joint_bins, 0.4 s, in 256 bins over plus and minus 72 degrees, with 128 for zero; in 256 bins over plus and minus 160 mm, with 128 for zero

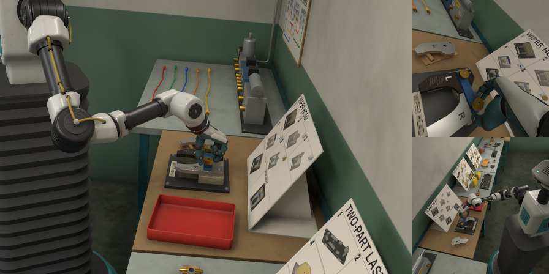R joints -4 46 110 44 -63 6, 437 -397 83, 0 1 -100, 99 16 0, 38, tips 14 21 124, 24 73 126, 6 73 125, -10 41 64, -22 39 58. Torso joints 435. Base. Camera -193 -1529 764, 43 80 -42, 89 -44 9

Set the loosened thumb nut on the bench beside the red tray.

141 91 125 59 93 185 100 128 128 128 128 127 128 128 128 128 128 128 129 128 128 128 128 128 128 128
